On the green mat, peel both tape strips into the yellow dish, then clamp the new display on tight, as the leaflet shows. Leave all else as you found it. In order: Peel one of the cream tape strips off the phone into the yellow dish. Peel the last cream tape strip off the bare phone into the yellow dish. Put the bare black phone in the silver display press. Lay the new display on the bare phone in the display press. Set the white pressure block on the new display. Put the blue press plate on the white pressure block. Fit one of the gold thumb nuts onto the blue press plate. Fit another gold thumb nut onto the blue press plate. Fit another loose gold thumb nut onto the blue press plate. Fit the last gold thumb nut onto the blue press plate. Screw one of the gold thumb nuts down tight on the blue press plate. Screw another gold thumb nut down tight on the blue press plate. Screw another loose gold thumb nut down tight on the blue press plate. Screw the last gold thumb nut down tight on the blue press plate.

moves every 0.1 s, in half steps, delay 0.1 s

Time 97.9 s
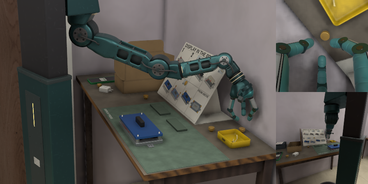C520 R617659642518598506431508572038t500472653i523514652m476514653e530614661

R500526500
R498546501
R499552503
R501546502
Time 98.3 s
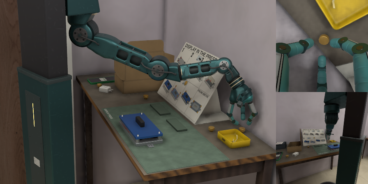C520 R617667642518598506431508572038t500472653i523514652m476514653e529616661

R500538500
R500530500
R500518500
R500504500500500500500
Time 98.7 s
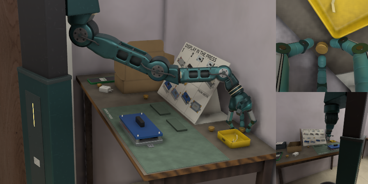C520 R617673642518598506431508572038t500472653i523513652m476514653e529616661

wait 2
Rt500503500i499499501m503498500
Rt500509500i494496501m507496500
Rt500512500i490494500m511494500
Rt500509500m508496500
